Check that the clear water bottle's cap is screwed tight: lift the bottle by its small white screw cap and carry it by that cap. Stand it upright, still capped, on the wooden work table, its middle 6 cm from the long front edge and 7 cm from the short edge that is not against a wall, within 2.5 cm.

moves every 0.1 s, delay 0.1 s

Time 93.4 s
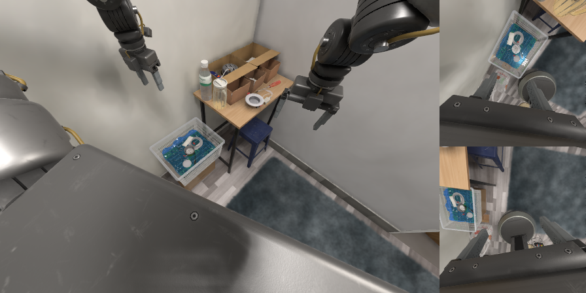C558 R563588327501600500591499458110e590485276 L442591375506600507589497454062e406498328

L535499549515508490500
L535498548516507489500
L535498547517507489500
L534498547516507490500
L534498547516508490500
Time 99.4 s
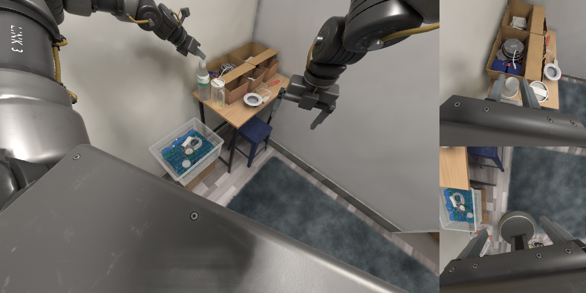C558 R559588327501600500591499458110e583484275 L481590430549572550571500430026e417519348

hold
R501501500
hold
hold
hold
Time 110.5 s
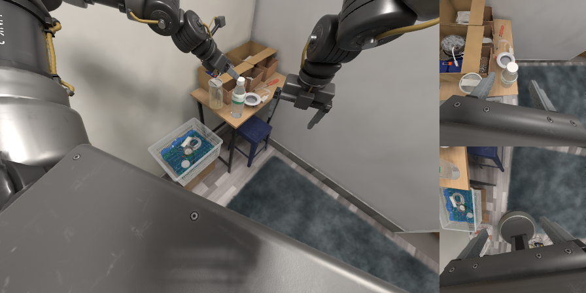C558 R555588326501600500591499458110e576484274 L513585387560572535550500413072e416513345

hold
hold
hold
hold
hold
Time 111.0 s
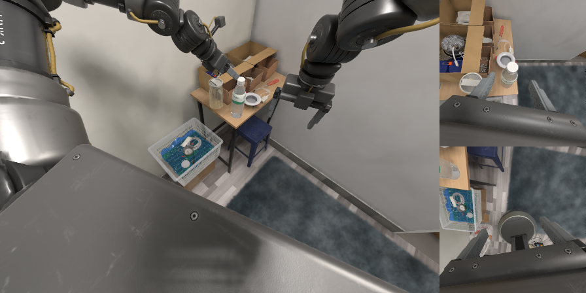C558 R555588326501600500591499458110e576484274 L513585387560572535550500413072e416513345

done
